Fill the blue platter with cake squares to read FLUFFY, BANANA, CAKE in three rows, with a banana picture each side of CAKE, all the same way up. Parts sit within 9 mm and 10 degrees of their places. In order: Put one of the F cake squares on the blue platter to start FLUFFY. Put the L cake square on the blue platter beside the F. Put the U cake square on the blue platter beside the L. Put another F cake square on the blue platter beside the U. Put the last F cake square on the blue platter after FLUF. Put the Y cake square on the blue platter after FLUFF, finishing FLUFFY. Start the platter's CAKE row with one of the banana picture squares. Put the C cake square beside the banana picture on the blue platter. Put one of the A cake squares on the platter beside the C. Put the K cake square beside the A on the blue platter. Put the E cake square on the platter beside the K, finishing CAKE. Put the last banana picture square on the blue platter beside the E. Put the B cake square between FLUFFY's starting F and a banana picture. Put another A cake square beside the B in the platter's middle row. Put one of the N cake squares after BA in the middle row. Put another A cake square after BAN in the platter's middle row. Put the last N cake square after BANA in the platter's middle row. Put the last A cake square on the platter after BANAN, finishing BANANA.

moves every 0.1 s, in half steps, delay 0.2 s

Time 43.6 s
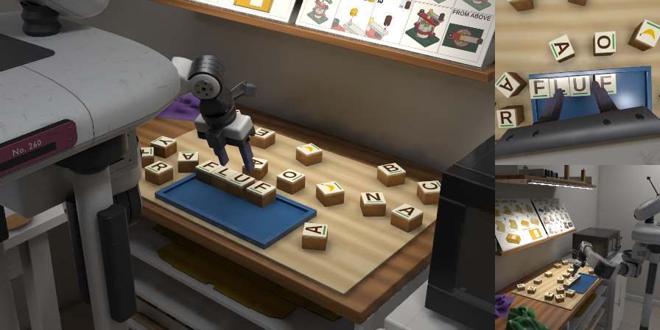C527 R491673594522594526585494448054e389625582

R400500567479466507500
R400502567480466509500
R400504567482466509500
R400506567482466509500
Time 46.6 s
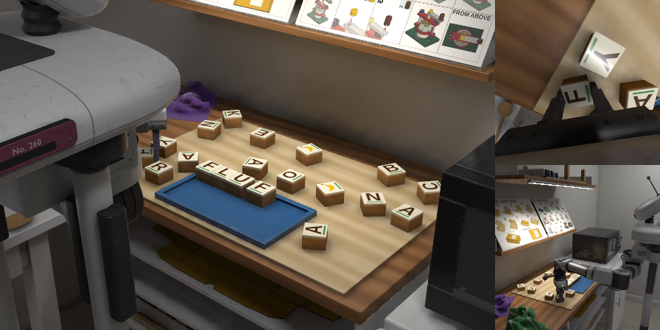C527 R439688629500600501600500510044e372633568

hold
R500500500500500500497
R500500500500500500496
hold
hold
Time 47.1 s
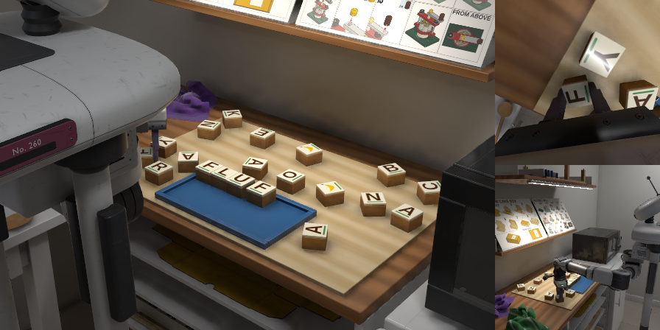C527 R439688629500600501600500510040e372633568

R500494500
R500484500
R500470500
R502458499500502500500e502488499
R511450494500510500500
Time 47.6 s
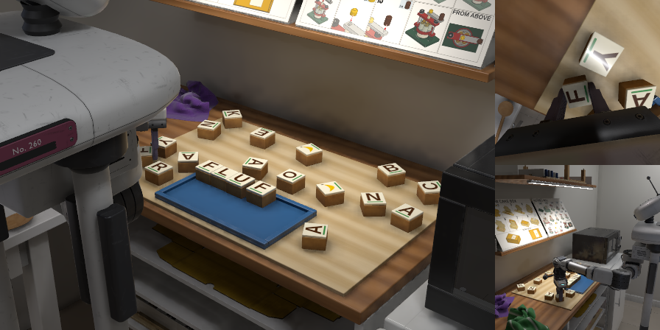C527 R439685629500600501600500510039e372631568

R522450486500520500500
R539458472500536500500
R557468458500552500500
R574478447500566500500
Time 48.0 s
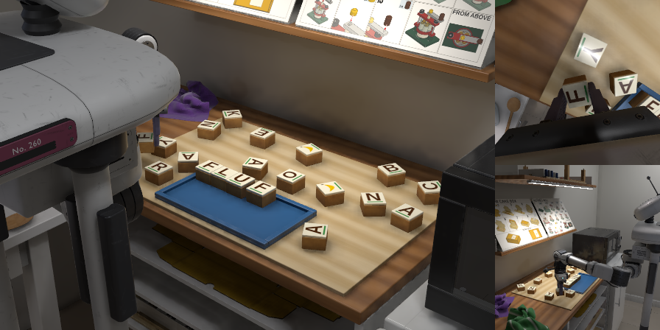C527 R443675627500600501600500499039e374628569

R588486439500578500500
R594496434498584501500
R596500430498588501500
R596500430499588498500
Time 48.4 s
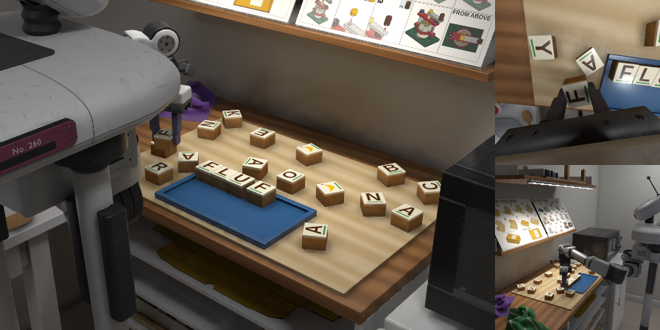C527 R457671617500600501590501456039e378627573

R596498430499588498500
R596500430500588500500
R599502431500588500500
R599500431499588498500e587482539
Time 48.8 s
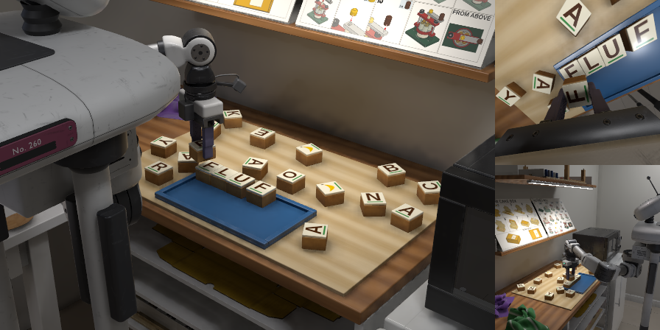C527 R477671602500600501545501411039e390628583

R596500433497586499500e590476533
R590500436500582500500e595494533
R581500440500574500500e593508529
R566502453500560500500e575508521
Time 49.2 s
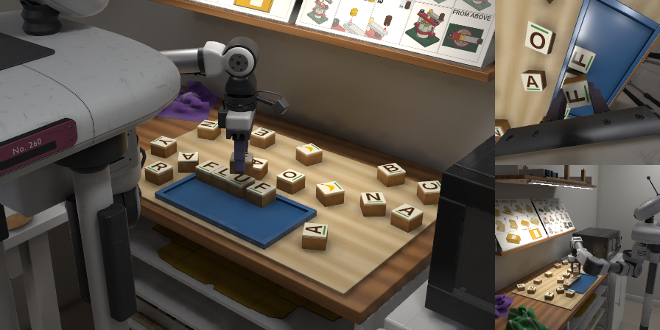C527 R498671587500600501481501402039e409626592

R549504465499544498500
R529504478499528498500
R515502490500514500500
R505502497
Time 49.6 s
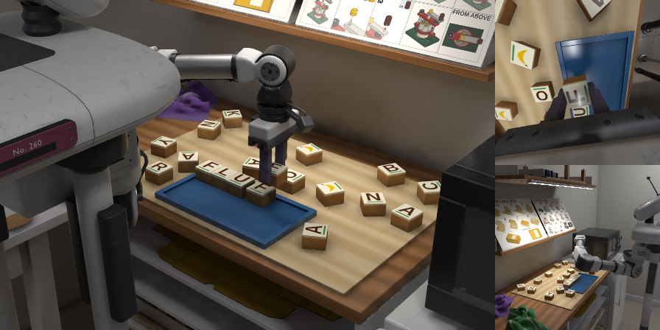C527 R512672576500600501439501421039e425627597

hold
R500500500
hold
hold
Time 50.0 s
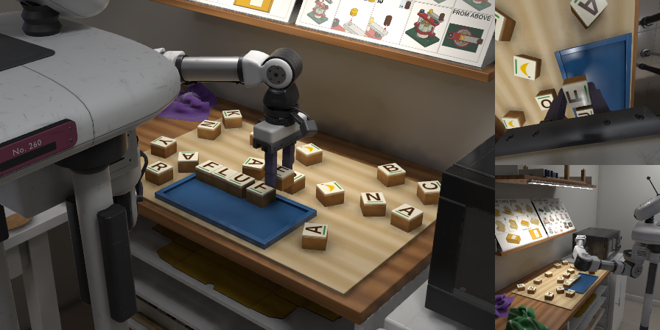C527 R514672575500600501434501424039e428627597

R500514500499500498500
R502528499498500496500
R502544499
R500552500
R496546505
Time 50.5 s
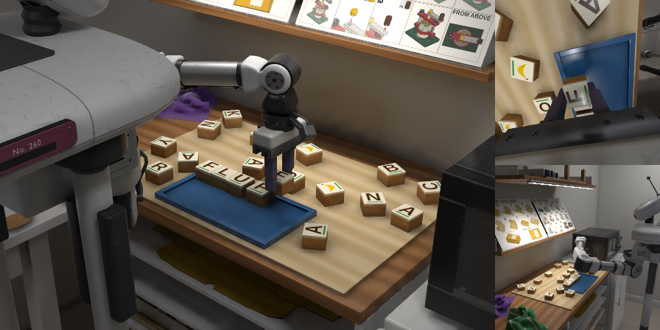C527 R515676575502600500434501424039e427629598

R490536507
R490522510
R490512510500500500509
hold
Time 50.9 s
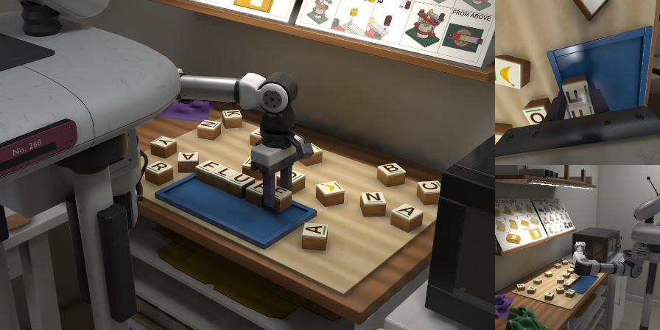C527 R513686576502600500434501424039e426634598

hold
hold
hold
hold
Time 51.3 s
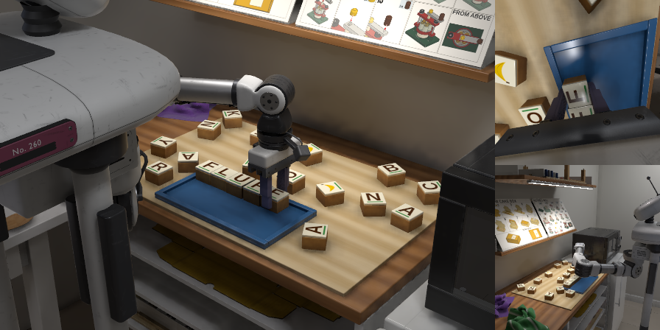C527 R512686577502600500434501424048e424635598

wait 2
R499490503
R499480503
R500468500
R498462501500502500500
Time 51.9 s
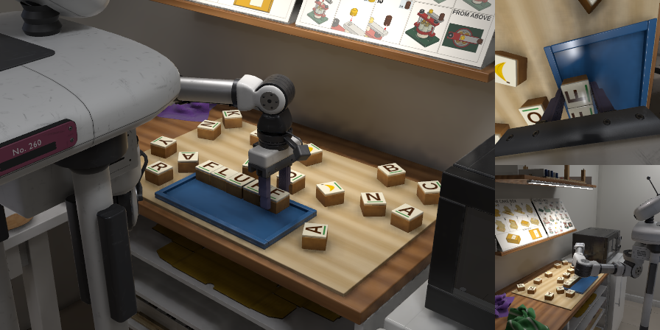C527 R512686577502600500434501424048e424635598

R491460509500506500500
R481462519502512499506
R467470536504522498500
R452482551504530498500
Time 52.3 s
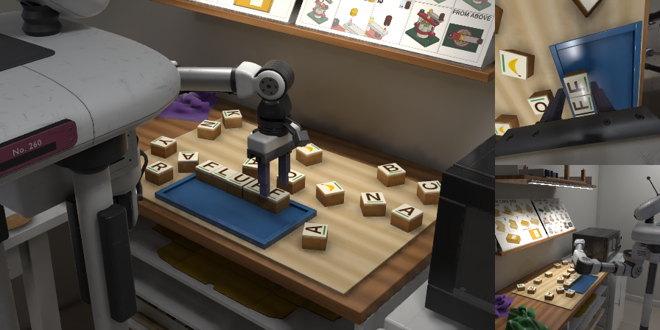C527 R512678578502600500433501426048e423631597

R438492565504540498500e425504479
R427496576506548499500e416496470
R421498581509550500500e419506468
R420500584509552500500
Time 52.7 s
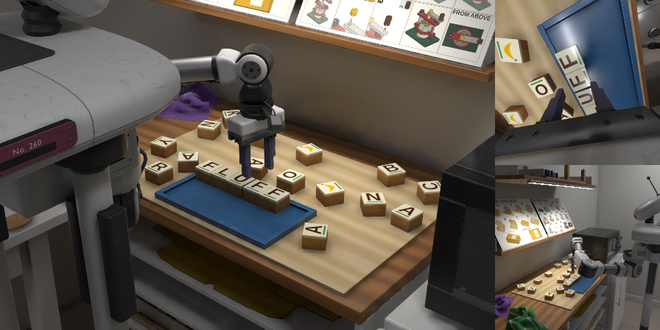C527 R500673590504600503416505446048e407631593

R418502585509554500500
R419500587509554500500e436520466
R418500585510552501500e442490461
R418500585511552503500e448490462
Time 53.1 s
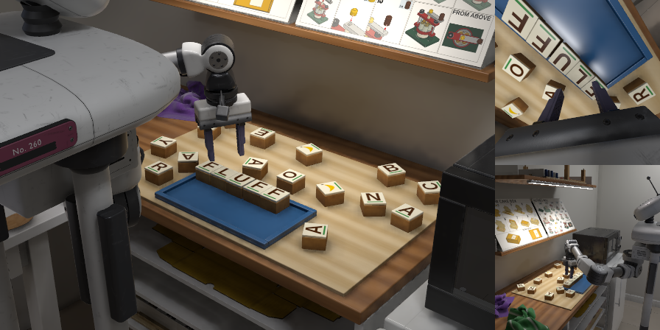C527 R483673608506600507402507482054e391637586

R418500585511554503500
R420502584511554503500
R425510579511550503500
R431518571509544504500
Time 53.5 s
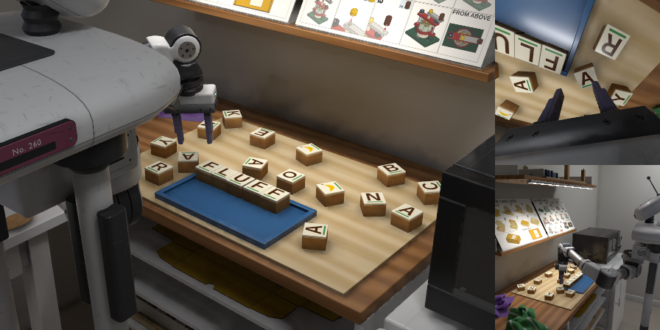C527 R465673626508599511402506521054e382638579

R445522559509536504500
R459520542506528503500
R476514527504516503500
R487508514503508501500
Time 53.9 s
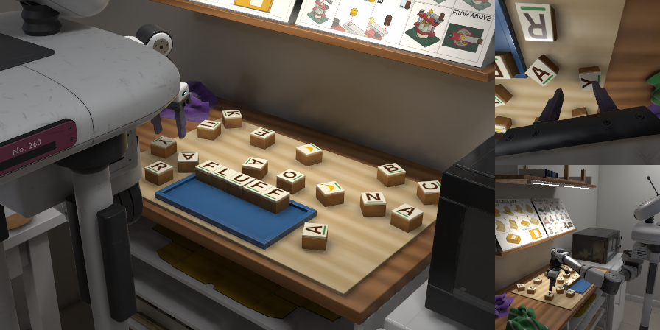C527 R452677641510598515413501549054e378642576

hold
R498500501
hold
hold
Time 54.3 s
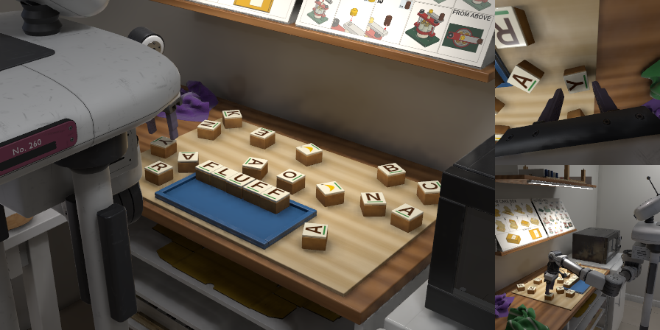C527 R449678643510598516416500554054e378643576

hold
R500508500
R500518500
R500532500
R500540500500500500497
R500534500
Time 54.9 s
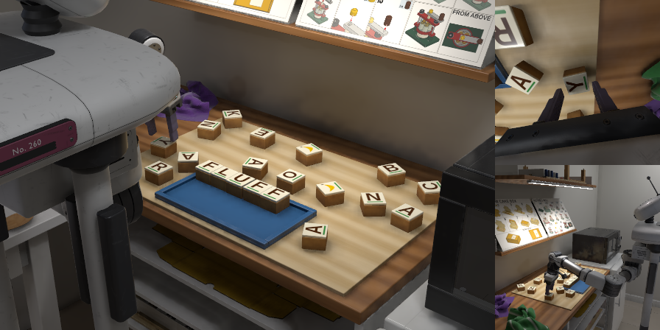C527 R449681643510598516416500554054e377644576

R499520498
R502508499500500500496
hold
R500500500500500500497
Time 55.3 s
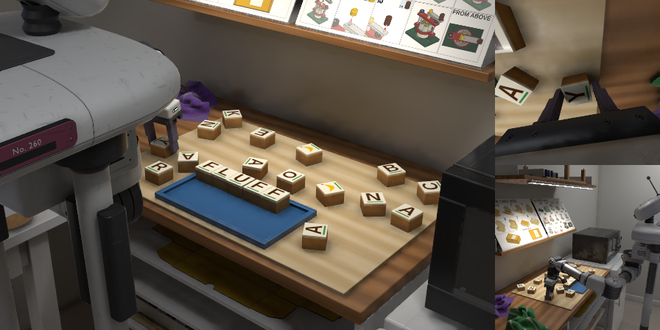C527 R449687643510598516416500554050e377647575

hold
R500500500500500500497
hold
R500500500500500500497
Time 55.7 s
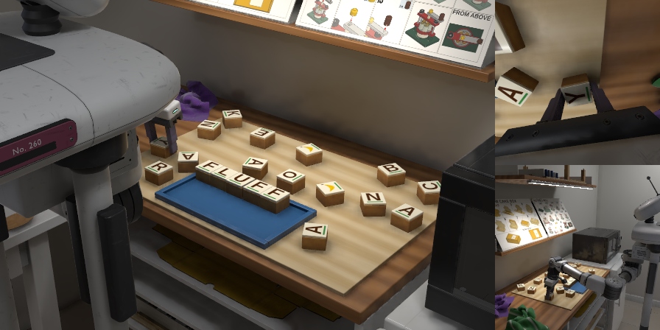C527 R449687643510598516416500554047e377647575

R500500500
hold
R500500500500500500497
hold
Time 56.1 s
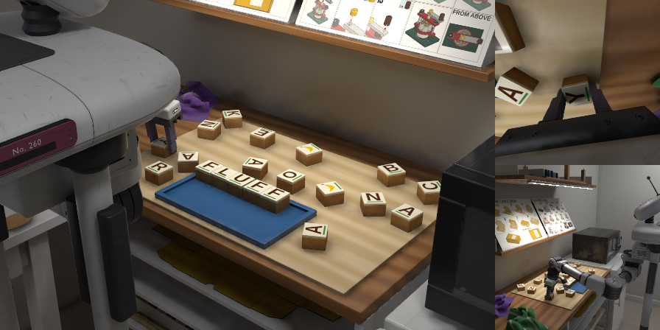C527 R449687643510598516416500554042e377647575

hold
hold
R500494500
R500484500500500500497
R500470500500500500496
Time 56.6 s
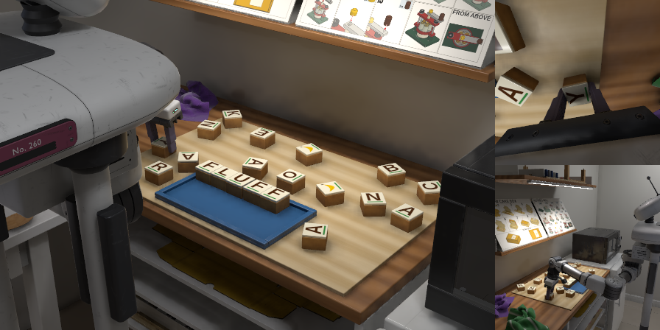C527 R449686643510598516416500554040e377647575

R502458499500500500509
R509450491500494500497
R521448480500488500500
R538458461500478500500
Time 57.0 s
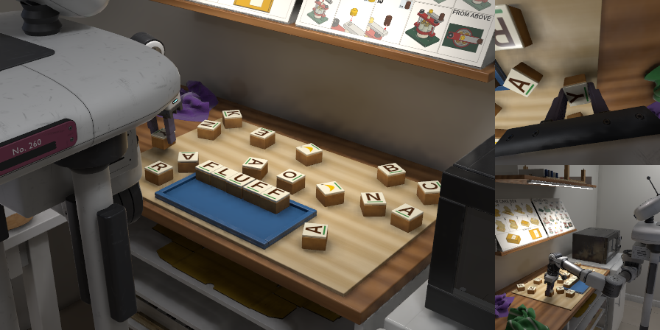C527 R450678643509598516415500553037e378642576

R554468444500470500509
R572478427500460500500e522474515
R583488414498454501500e534476525
R589496409498450501497
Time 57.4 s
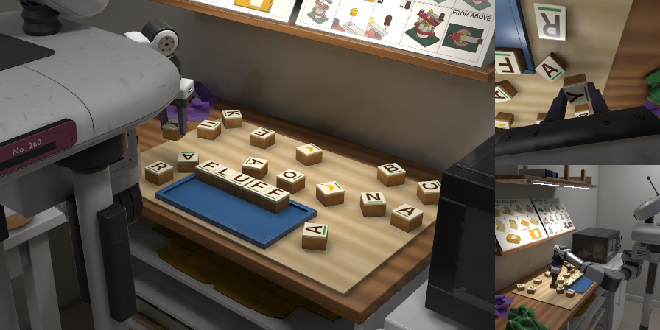C527 R459671633507598518407500537038e380637577

R592498405499448498509
R592500405499446498500
R592500405499446498500
R594500404499446498509
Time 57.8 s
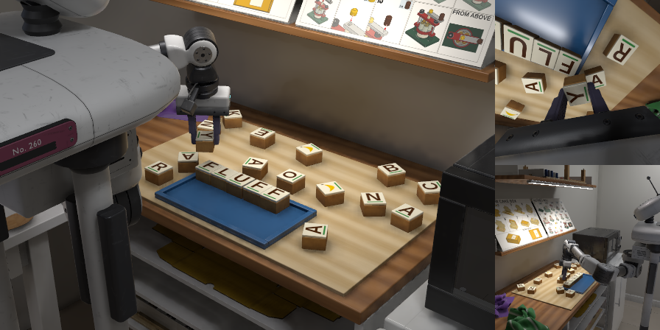C527 R478671614500598519400500501037e389630583

R594500404499446498500
R594500404499446498500
R592500405497448499500
R586500411499450498500
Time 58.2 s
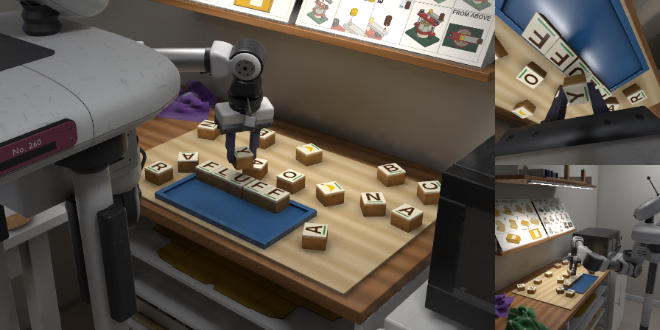C527 R498671593494598518407501462038e409621591

R579500419500454500500
R562502435500462500500
R547504452499472498500
R528504471499484498500
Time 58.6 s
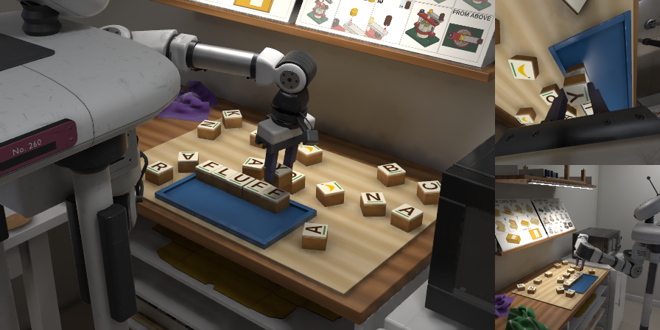C527 R516671574488598514426501433037e434613593

R515504485499492498500e521512505
R506502494500496500500e510516506
hold
hold
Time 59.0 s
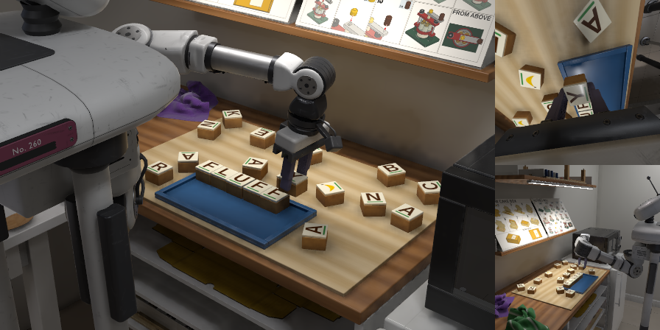C527 R521672569487598512434501425037e444613593

hold
hold
R500514500
R500528500502502499500
R499544503
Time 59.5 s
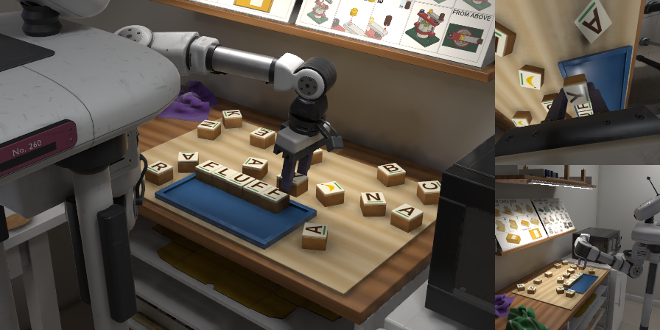C527 R521672569487598512434501425037e444614594

R497550504
R496546502
R500536500
R500522500
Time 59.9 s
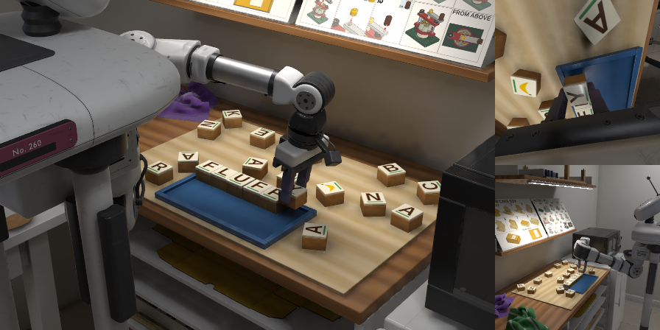C527 R521680569488598513434502425037e444617595

R501512502500500500511
hold
hold
hold
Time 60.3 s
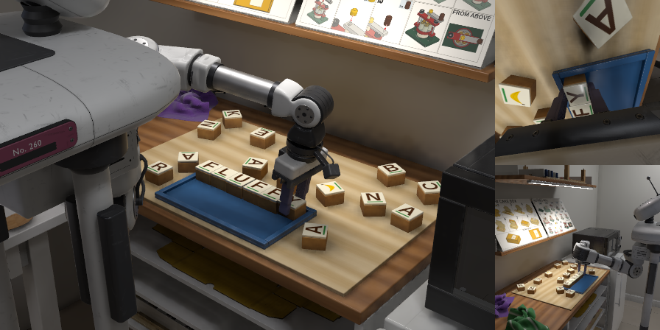C527 R521685570488598513434501425037e445619596

hold
hold
hold
R500490500
R500480500
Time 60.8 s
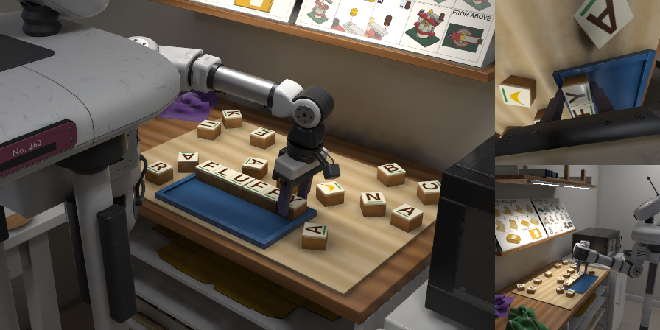C527 R521686570488598513434502425048e445619596

R500468500
R501462502500498500500
R502460512501492497500
R505462527503486494506
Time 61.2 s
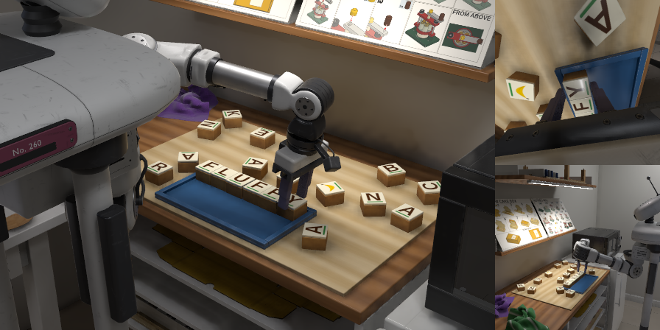C527 R521681570488598513434502425048e444617595

R509472547506476486500
R514484565507464478500
R519494585505452472500
R523498601505444468500
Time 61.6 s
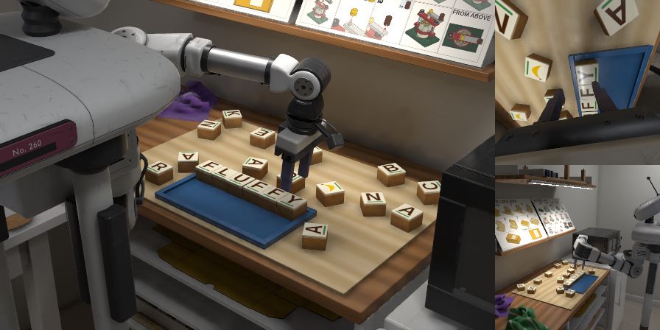C527 R522674577493599515445509417054e441614594

R525502609503440464500
R526500611501440463500
R527500613498440462500
R526500611495440462500
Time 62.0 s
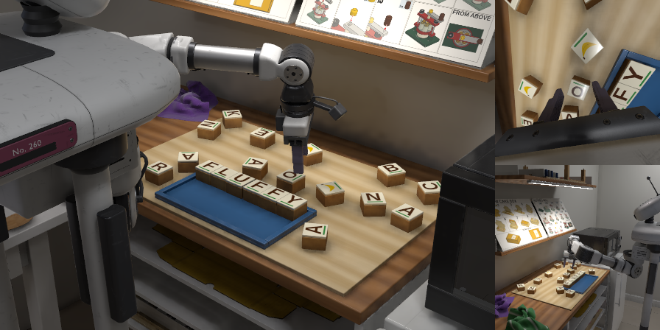C527 R528673601513598518493519402054e430618595

R523508606493444461500
R522514595490450465500
R518520576492460472500
R515520558493470479500
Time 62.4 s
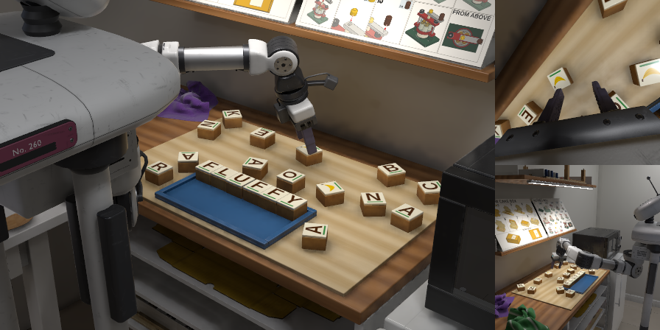C527 R533674621529593521533511406054e427624596

R509514534495482487500
R503508519498490492500
hold
hold
